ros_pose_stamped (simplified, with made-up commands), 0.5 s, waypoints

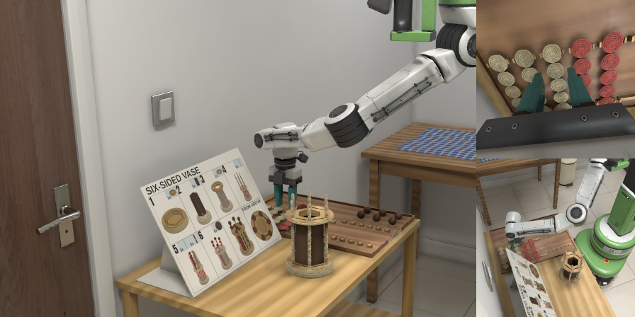R 839 21 54, 1 0 -100, -99 11 -1, 38. Base. Camera 29 1780 774, 47 -84 -28, -88 -48 -3
pose: {position: {x: 0.8392, y: 0.0207, z: 0.0541}, orientation: {x: -0.668, y: 0.744, z: -0.002, w: 0.002}}
gripper: {position: 0.0375}
base: {forward: 0.0000, left: 0.0000, turn_left: 0.000}

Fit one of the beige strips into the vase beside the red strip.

pose: {position: {x: 0.8402, y: 0.0220, z: 0.0274}, orientation: {x: -0.668, y: 0.745, z: -0.001, w: 0.002}}
base: {forward: 0.0000, left: 0.0002, turn_left: 0.000}
